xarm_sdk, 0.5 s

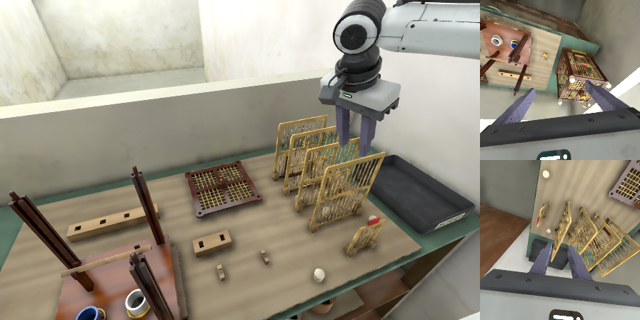R 431 -455 305, 3 -37 -93, 99 13 -3, 42. L 341 383 430, 47 17 -87, -35 94 0, 128. Base. Head -25 37. Camera 149 -37 587, 72 -34 -60, -42 -91 0
right.set_servo_cartesian([430.8, -455.4, 305.4, -178.4, 21.8, 98.4])
right.set_gripper_position(276)
left.set_servo_cartesian([341.0, 382.7, 430.0, 179.9, 30.1, -159.7])
left.set_gripper_position(850)
base.move(0.0, 0.0, 0.0)
head.move(-24.9, 37.0)

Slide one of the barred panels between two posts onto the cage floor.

right.set_servo_cartesian([425.9, -500.4, 288.2, -179.9, 22.0, 85.8])
left.set_servo_cartesian([340.7, 382.9, 429.9, 179.9, 30.1, -159.7])
